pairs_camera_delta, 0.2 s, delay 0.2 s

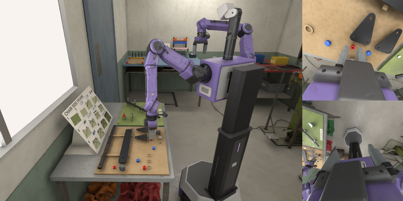R 387 -383 1424, -1 91 41, 88 -19 43, 94. L 2 218 1103, -1 91 42, -17 -42 89, 30. Base. Camera 702, 1 -91 -41

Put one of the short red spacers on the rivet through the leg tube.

R: position x=+0 y=+0 z=+0 | L: position x=+0 y=+7 z=+4 rotation rx=-0.4 ry=-0.1 rz=+0.0 | base forward=+0 left=+0 turn_left=+0.0
